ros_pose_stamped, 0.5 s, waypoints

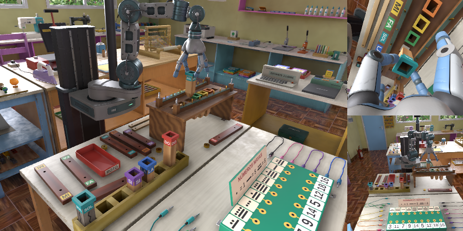R 449 255 328, 0 0 -100, 97 -22 0, 44, tips 0 -31 157, 99 0 155, 0 31 157, -98 0 155. Base. Camera 1121 -672 642, -58 69 -44, 75 66 5
pose: {position: {x: 0.4490, y: 0.2547, z: 0.3281}, orientation: {x: -0.782, y: -0.623, z: 0.000, w: 0.001}}
gripper: {position: 0.0436}
thumb: {thumb_x: 0.0000, thumb_y: -0.0311, thumb_z: 0.1567}
index: {index_x: 0.0987, index_y: 0.0000, index_z: 0.1554}
middle: {middle_x: 0.0000, middle_y: 0.0315, middle_z: 0.1571}
ring: {ring_x: -0.0976, ring_y: 0.0000, ring_z: 0.1554}
base: {forward: 0.0000, left: 0.0000, turn_left: 0.000}

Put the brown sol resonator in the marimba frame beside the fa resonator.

pose: {position: {x: 0.4495, y: 0.2514, z: 0.2663}, orientation: {x: -0.783, y: -0.621, z: -0.005, w: 0.005}}
gripper: {position: 0.0290}
thumb: {thumb_x: 0.0000, thumb_y: -0.0226, thumb_z: 0.1536}
index: {index_x: 0.0983, index_y: 0.0000, index_z: 0.1556}
middle: {middle_x: 0.0000, middle_y: 0.0177, middle_z: 0.1518}
ring: {ring_x: -0.0973, ring_y: 0.0000, ring_z: 0.1555}
